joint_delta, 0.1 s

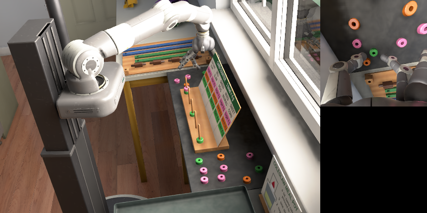R joints -42 81 38 46 -64 75 -124, 467 616 50, 0 0 -100, -100 8 0, 39, tips 0 -32 176, 30 124 157, 0 30 178, -30 124 157. Torso joints 879. Camera 531 -1227 1083, -14 81 -56, 99 10 -11

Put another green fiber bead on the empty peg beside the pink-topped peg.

R496516497489501492500501t500499500i500500500m500500500r500499500
